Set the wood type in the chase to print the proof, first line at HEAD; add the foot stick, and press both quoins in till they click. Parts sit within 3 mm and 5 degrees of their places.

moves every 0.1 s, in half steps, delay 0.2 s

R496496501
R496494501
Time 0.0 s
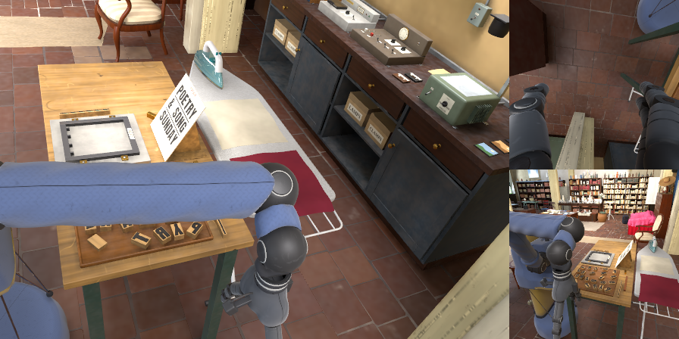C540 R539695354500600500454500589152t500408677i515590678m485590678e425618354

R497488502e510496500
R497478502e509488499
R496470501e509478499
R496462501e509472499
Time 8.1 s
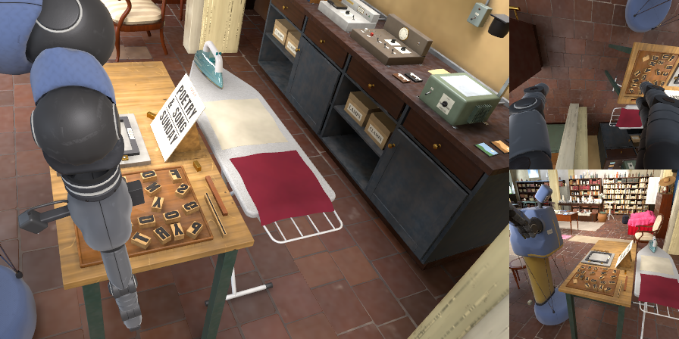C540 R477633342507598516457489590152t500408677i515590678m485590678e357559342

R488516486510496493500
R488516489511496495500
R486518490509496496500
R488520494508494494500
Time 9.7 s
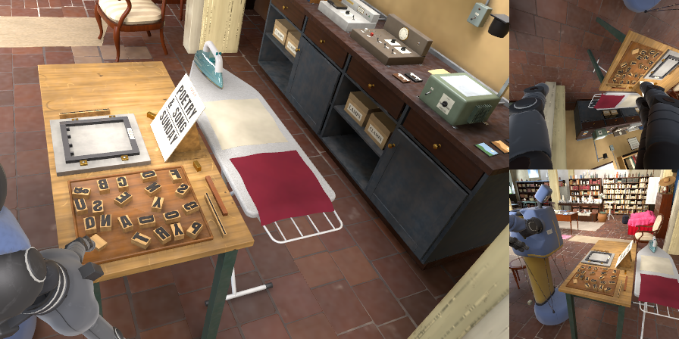C540 R473656340519585549438472573152t500408677i515590678m485590678e343595307

R499534520511492492500
R500534522510492493500e510564473
R501534526510492493500e516562477
R503536532511490495500e517566479
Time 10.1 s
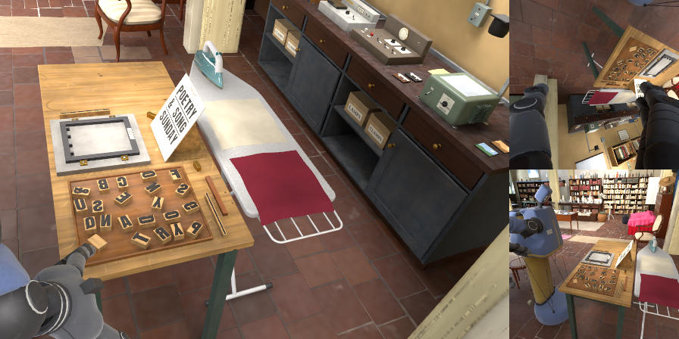C540 R473663343520580556433469567152t500408677i515590678m485590678e343607301

R504534534511490495500e519564482
R505532538510490493500e520564483
R505532543510490493500e522562487
R508530546510488493500e524560488
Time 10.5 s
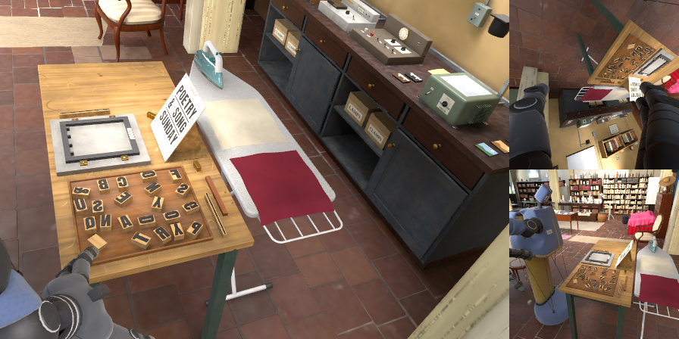C540 R475671349519575564427467560152t500408677i515590678m485590678e345621296

R510528552510488493500e529560492
R509526555509488491500e531560495
R507526556507488493500e532558497
R509526558507488493500e534554500
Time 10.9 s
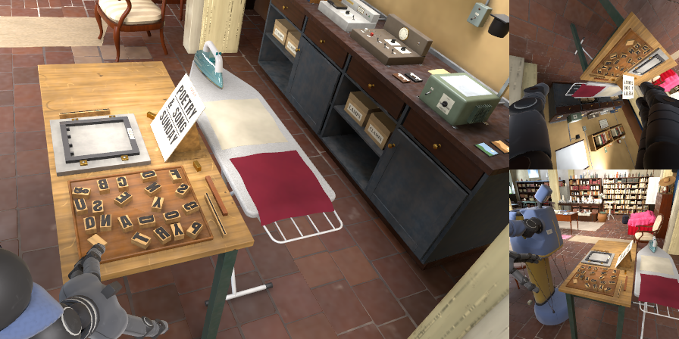C540 R478679361516569571420468550152t500408677i515590678m485590678e350634294

R510526559508488494500e536552502
R508526563507488495500e541554506
R506526564505486494500e543552509
R506526564504486495500e545544512
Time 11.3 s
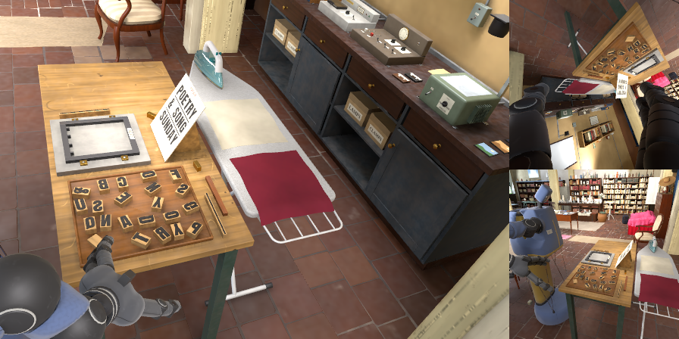C540 R480685374513564576414469541152t500408677i515590678m485590678e358645295

R506526564504486495500e545538515
R505524567504486495500e545536515
R504522568502486496500e549536517
R503520571501486494500e549532522
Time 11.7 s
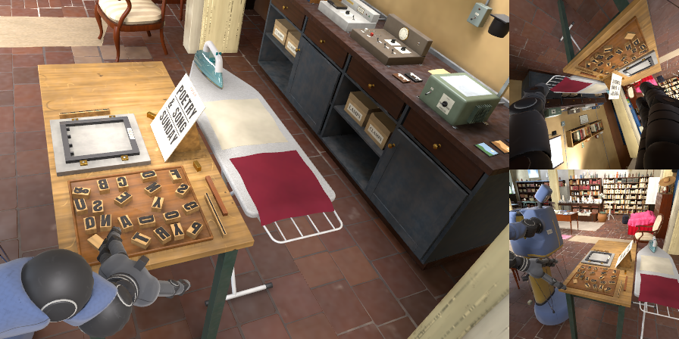C540 R482691386507562578410471531152t500408677i515590678m485590678e367654297

R503520574501486494500
R500514573500486493500
R500510573498484494500e550524526
R500508576498484494500e553518531
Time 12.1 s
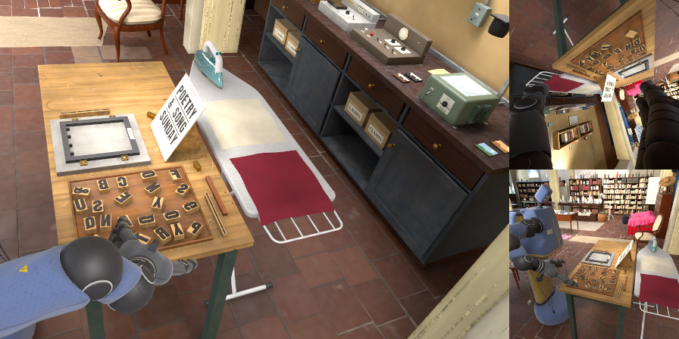C540 R484696401501561579406474521152t500408677i515590678m485590678e377660302

R500506583499482491500e557516533
R497506590497482492500e560510534
R496502581497482492500e554504535
R494498575496482491500e551498535
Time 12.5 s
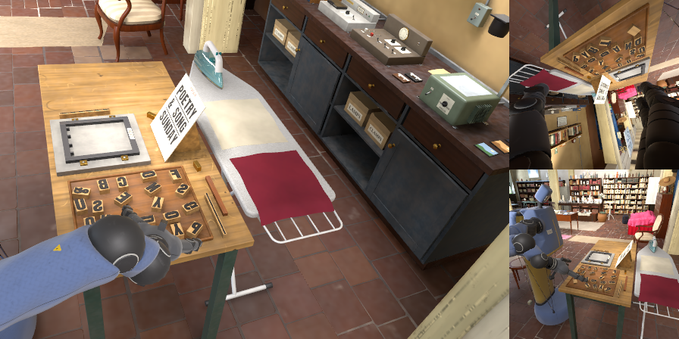C540 R484699419494563578402480509152t500408677i515590678m485590678e388663308

R491500575496482491500e550496536
R488498574496482491500e548496537
R488498574496482491500e548492537
R487498572495482489500e546490538
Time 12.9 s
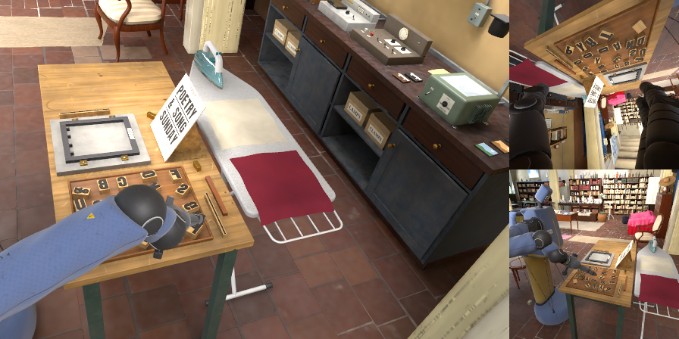C540 R483699433489565575401486497152t500408677i515590678m485590678e399662315

R486498571495480489500e546482538
R484498568493480490500e546478541
R484496568493480490500e546476541
R483496566494480487500e541474545
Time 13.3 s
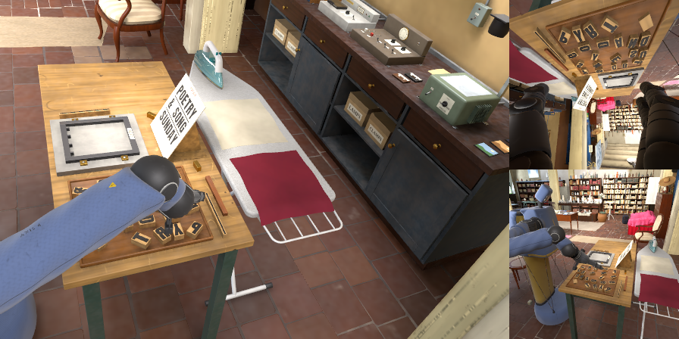C540 R481700448483569571402492483152t500408677i515590678m485590678e409658324

R480496563494480487500e538472540
R479496557492480489500e536468541
R479496554492480489500e535464546
R481496550492480489500e531464541
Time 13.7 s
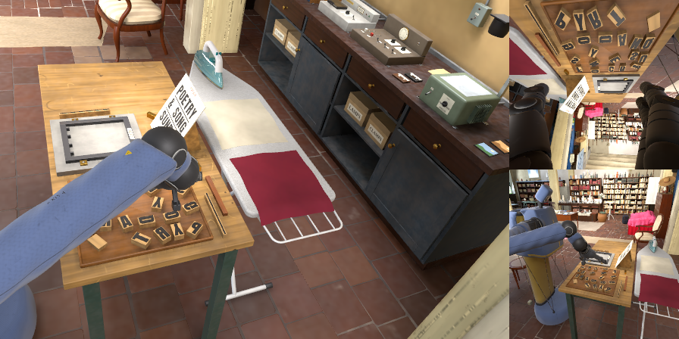C540 R478700462478574564405499469152t500408677i515590678m485590678e418652333

R482496547491480487500e530462543
R481494543489482488500e528460544
R481494540489482488500e524456542
R482494534489482488500e520454539
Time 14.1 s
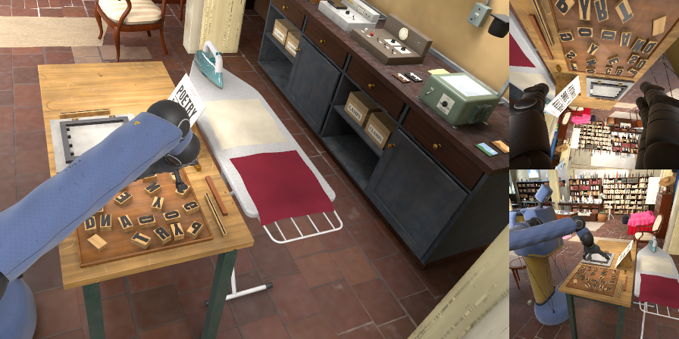C540 R475700472476580556411505455152t500408677i515590678m485590678e424643342

R485494530490482490500e518454539
R483494529490484490500e516454540
R486492525489484488500e514456537
R486490522489484488500e511456536
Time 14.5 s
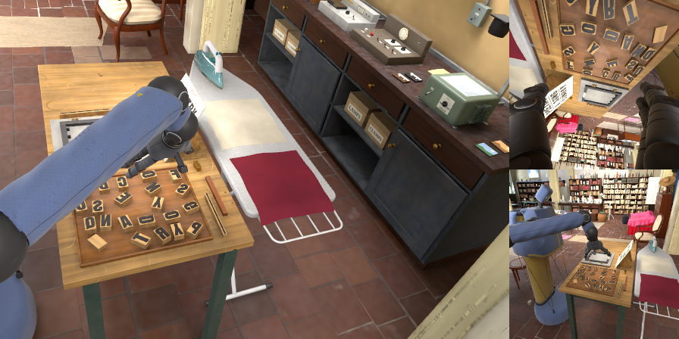C540 R472700479476585546418508443152t500408677i515590678m485590678e428633351

R488490521489486488500e508454536
R488492518489486488500e505452535
R490490514490486490500e504454534
R491490511490486490500e503458532
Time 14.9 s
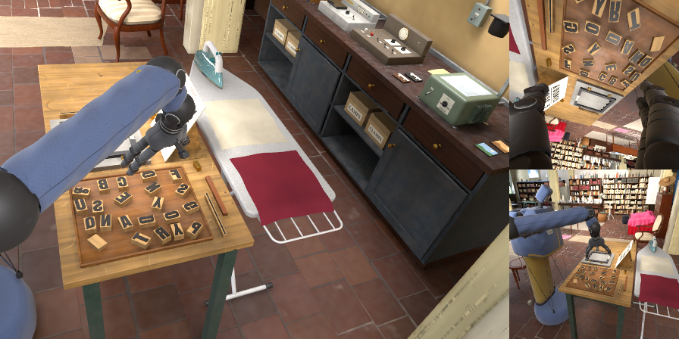C540 R470698483479591536427510432152t500408677i515590678m485590678e430622359

R491490509490486490500e500456532
R491490509490488490500e497454531
R492488506490488490500e496456529
R493488505490488490500e496460529
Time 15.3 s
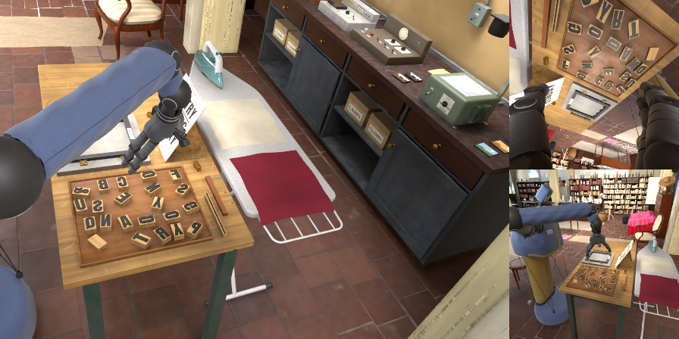C540 R469697485482594529434510425152t500408677i515590678m485590678e430612365

R494488502489490491500e497462527
R496488501490492492500e495462528
R497486500491492491500e493464525
R497488500491490491500e492466523
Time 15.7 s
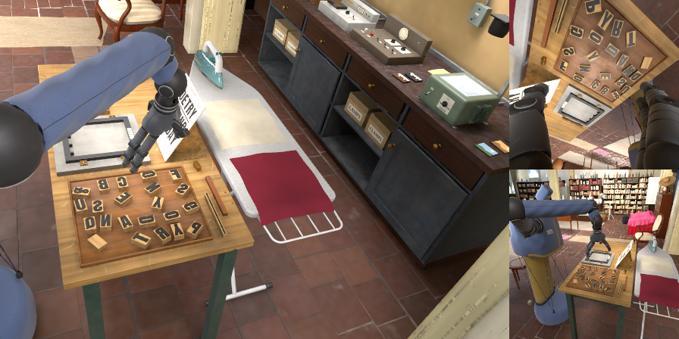C540 R468695485486597520442508419152t500408677i515590678m485590678e428603371

R498488497491492491500e492466523
R498488497493494493500e492468520
R498488497491494494500e492470520
R498488494491494494500e492472520
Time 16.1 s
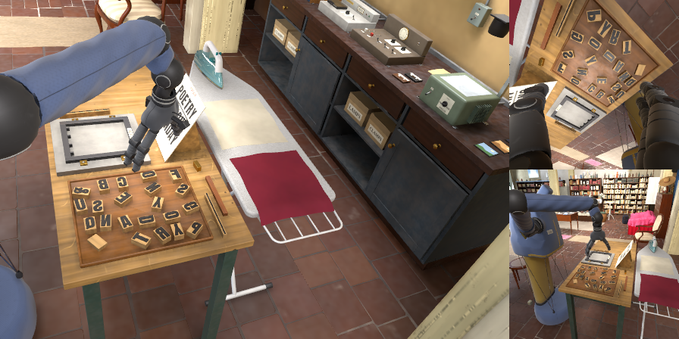C540 R469693484490599514447507415152t500408677i515590678m485590678e426595375

R498488497493494493500e493476517
R499486496494494495500e491476516
R498488494494494495500e491480516
R498488494494496495500e493482515
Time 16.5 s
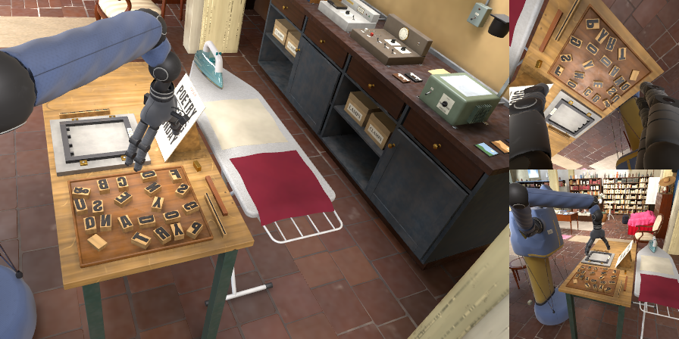C540 R469691483494600508452504413152t500408677i515590678m485590678e424589379

R498488497494496495500e494482512
R499490498495496496500e494484512
R498492497495498496500e495488511
R499492496496498498500e496490508
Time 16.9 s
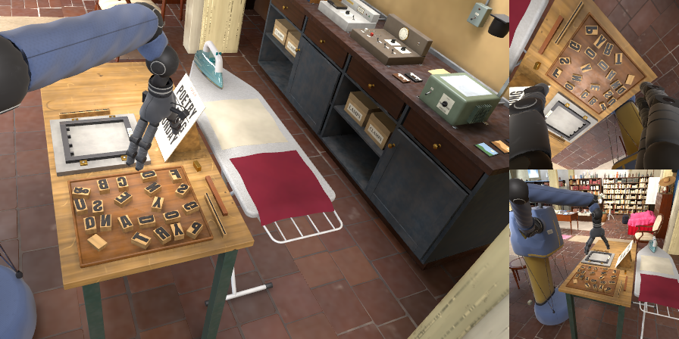C540 R469689482497600503455502411152t500408677i515590678m485590678e422584382

R498490497498498497500e497492507
R498492497498498497500e497494507
hold
R497496500497498500500
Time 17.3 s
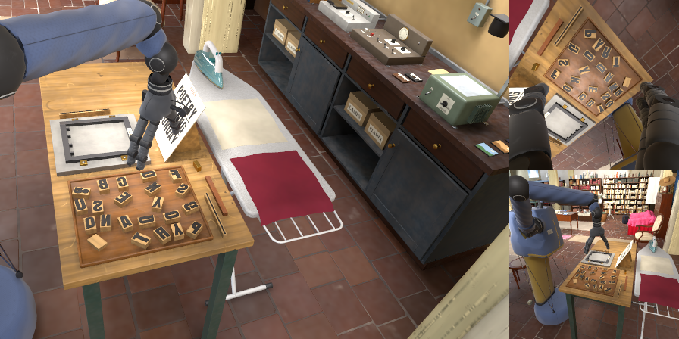C540 R470688480499600501456501410152t500408677i515590678m485590678e420582383

hold
hold
hold
hold
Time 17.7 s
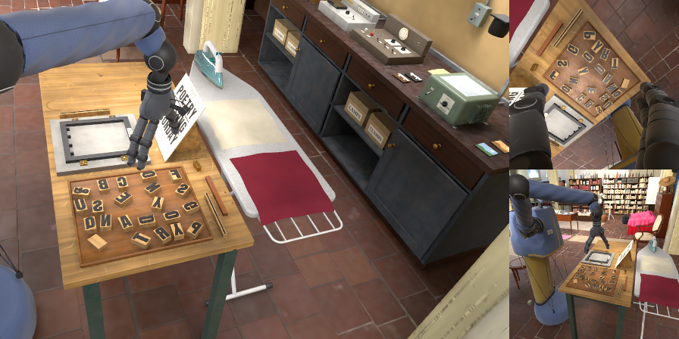C540 R470688480499600500457500410152t500408677i515590678m485590678e420581384

hold
R494494502
R494492502
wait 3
R498504501502498499500t500507500i500494500m500494500
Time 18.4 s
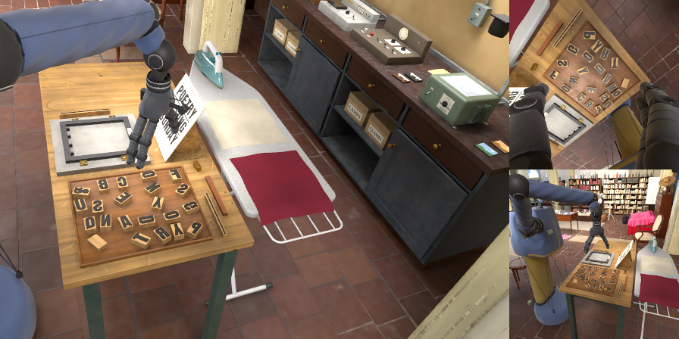C540 R470687480499600500457500410152t500408677i515590678m485590678e420581384

R502512499502494499500t500512500i500488500m500488500
R507524495502488499500t500511500i500489500m500489500
R511538492502482499500t500509499i500490499m500490499
R518556490502476499500t500507499i500490499m500490499e516526491
R521568488503470498500t500506500i500489500m500489500
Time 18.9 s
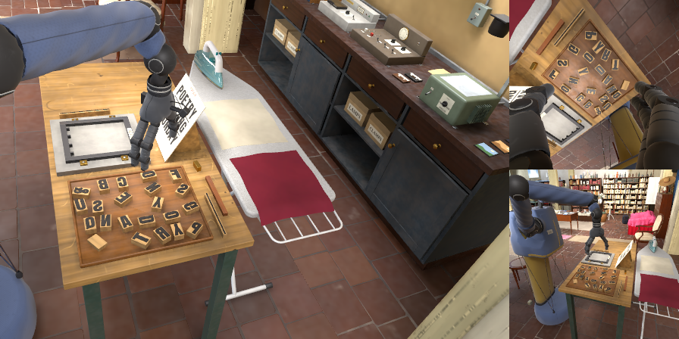C540 R471693479500600501465501407132t500421677i515577678m485577678e422584382

R524578486505466497500t500506500i500488500m500488500
R526586484506464498500t500507500i500488500m500488500e537578472
R527590483506464498500t500508500i500488500m500488500e540588474
R529592482506464498500t500508500i500488500m500488500e538594471
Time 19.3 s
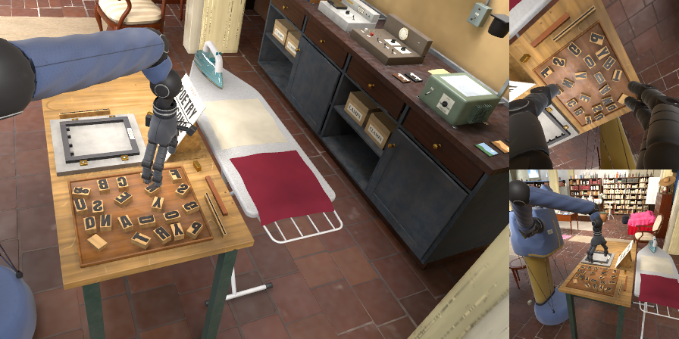C540 R477710476500600504489504401110t500430677i515562678m485562678e427594379

R530592484506464498500t500508500i500488500m500488500e533584477
R527590483506464498500t500509500i500488500m500488500e527572486
R526582484504464499500t500509500i500488500m500488500e525574487
R522572487504468499500t500510500i500495500m500495500e522574487
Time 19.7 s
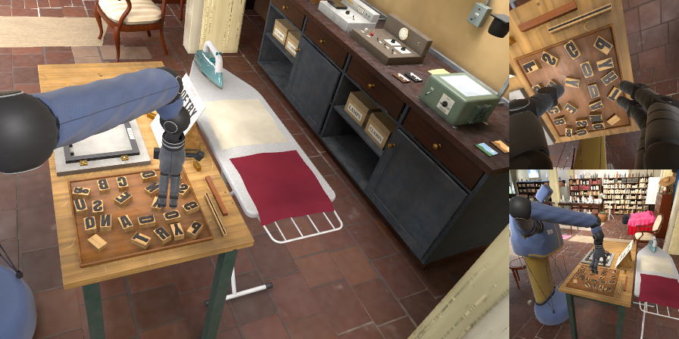C540 R484731472498600507516508402085t500440677i515548678m485548678e434610375

R521562488503474498500t500510500i500495500m500495500e519572485
R516546491503480498500t500512500e514562485
R509530496502486499500t500501500i500499500m500499500
R504516499502492499500t500506499i500493499m500493499
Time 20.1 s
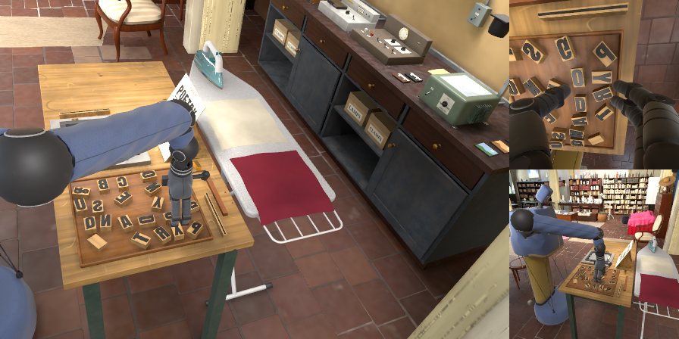C540 R488744469496600509534510406068t500451677i515541678m485541678e438624372

R500504500502496499500t500504500i500499500m500499500
Rt500505500
Rt500504500i500499500m500499500
Rt500502500i500501500m500501500
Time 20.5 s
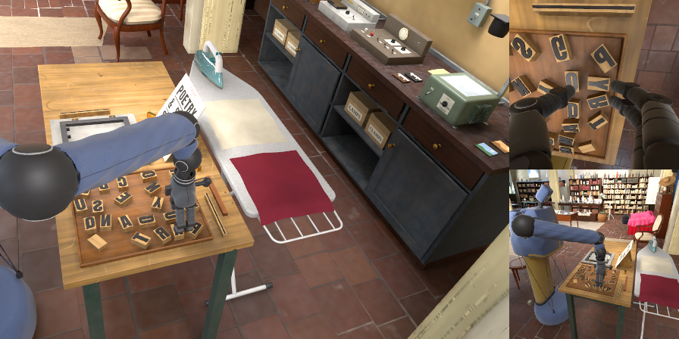C540 R490747469496599510540511409057t500458676i515538678m485538678e438626372

R498500501t500501500i500501500
R494516502
R491532501
R493536500
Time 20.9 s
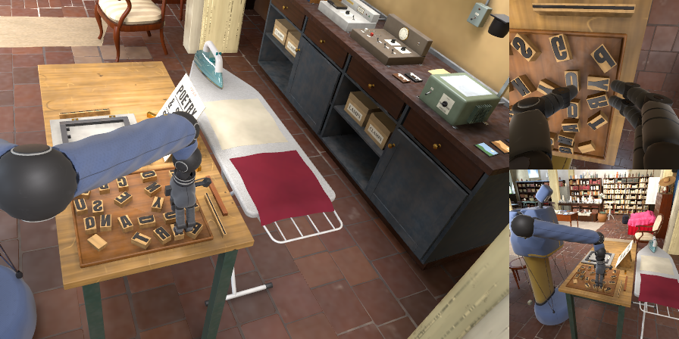C540 R490748469496599510539511409056t500460676i515538678m485538678e438627372

R497528502
R497522502
R496518501
R497508500
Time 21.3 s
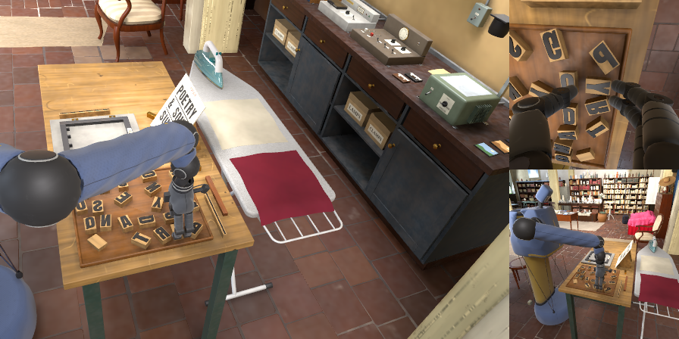C540 R489756469496599510539511409056t500460676i515539678m485538678e440630373

R498500501
R496500505
R494498509
R492498513
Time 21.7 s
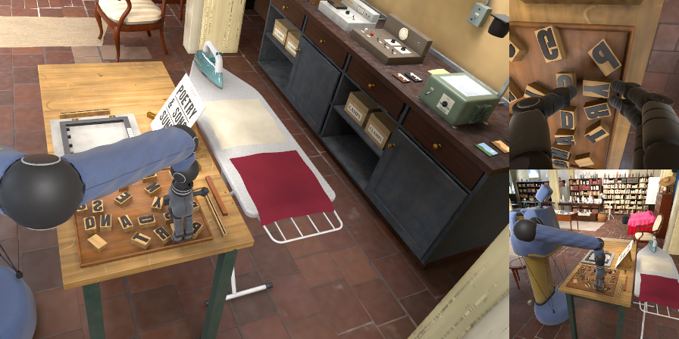C540 R489757469496599510539511409056t500460676i515539678m485539678e440631373

R490498517
R488498518t500498501
R490498517
R492498513
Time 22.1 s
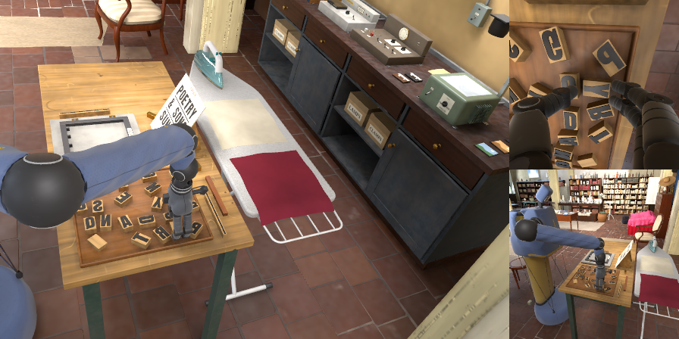C540 R487757472496599510539511409055t500461676i515539678m485539678e440631375

hold
R497492502t500498500
R499486498
R503482498499506498500t500499500
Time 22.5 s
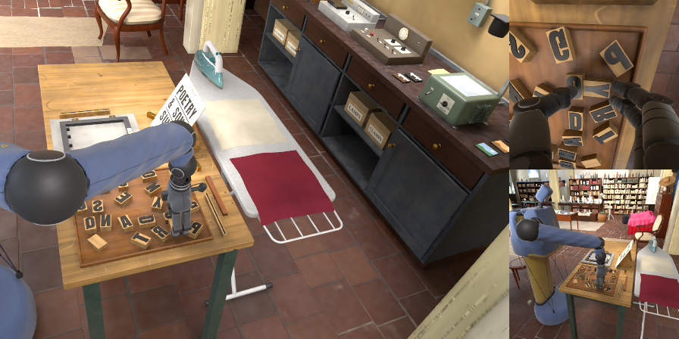C540 R487757473496599510539511409057t500460677i515539678m485539678e441631375

R509482499497518500500t500501500
R524482500494542499500e507496520
R540484501492566499500
R553486502489582498500
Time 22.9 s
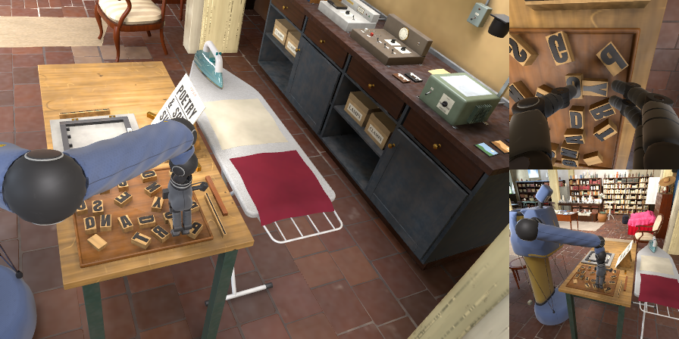C540 R490754472498600509525509404057t500459677i515539678m485539678e441630376

R553494499488584501500
R542496500491570501500
R527498500493548500500
R513496501496524498500
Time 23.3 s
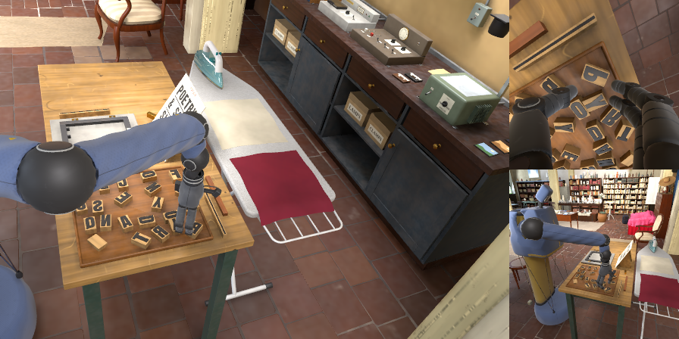C540 R500753472500600502473502404057t500459677i515539678m485539678e444632384

hold
R497496500500500500500
hold
hold
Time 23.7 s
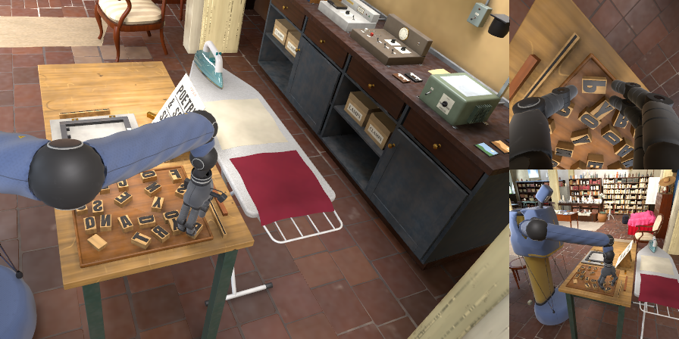C540 R503753472500600500458500409057t500459677i515539678m485539678e445632385

R497506502e503502508
R495516503499498498500
R495524503
R496530501
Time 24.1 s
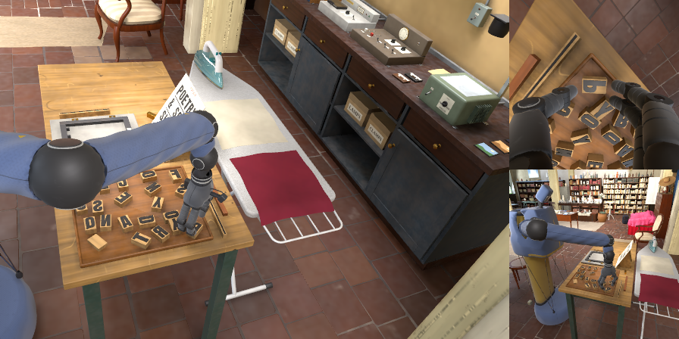C540 R503754472500600500458500409057t500459677i515539678m485539678e445632387

R497524500
R498514501
hold
R497502500
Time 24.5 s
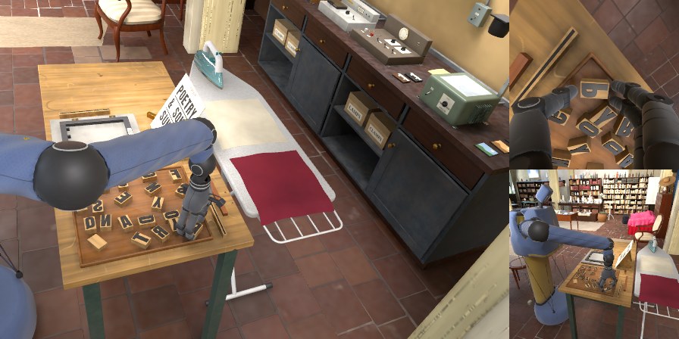C540 R503760472500600500459500409057t500459677i515539678m485539678e446635387

hold
hold
Rt500505500i500497501m500496500
Rt500507500i500494501m500494500
Rt500504499i500498500m500498500
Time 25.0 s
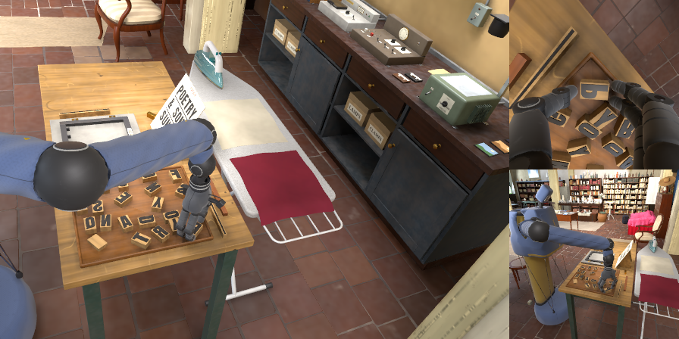C540 R503760472501600499458499409056t500460677i515538677m485538678e446635387

Rt500507498i500493499m500495499
Rt500510497i500491498m500492498
Rt500509498
R497498502m500492499
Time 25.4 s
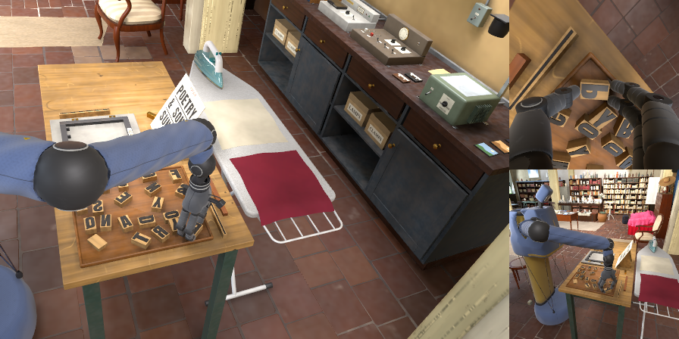C540 R503760472501600499458499409048t500465676i515536677m485535678e446635387

R497492502i500492500
R497480502m500492499
R495462503i500493499
R492450506
R483450514500504500500
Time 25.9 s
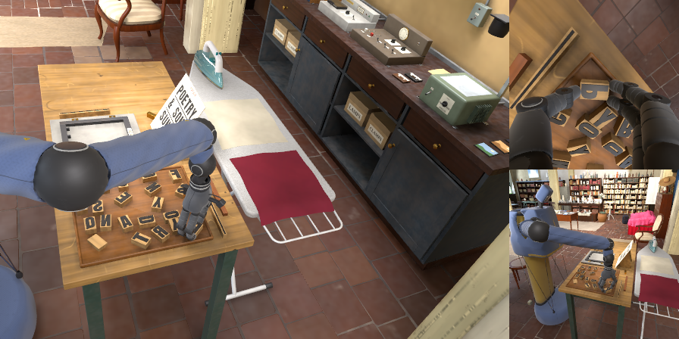C540 R503758472501600500459500409046t500466676i515535678m485534678e445634387

R472456527501508502500
R458472541501510502500e503488522
R448486551498512501500
R432494567498516501500
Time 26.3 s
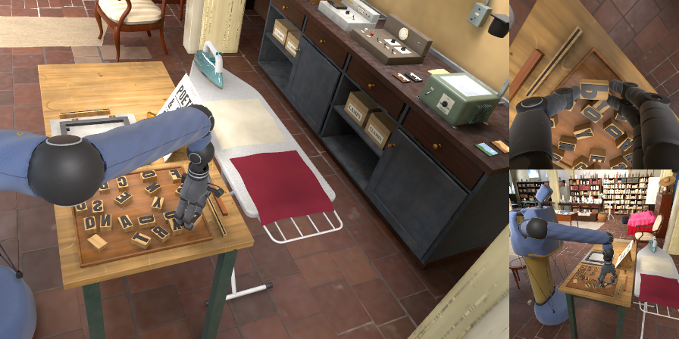C540 R498749477500600500454501411046t500465676i515534678m485534678e445630387

R421498579500520500500
R411498589500522500500e512494555
R404496597500524500500e508472575
R399496600501524502500e508478577
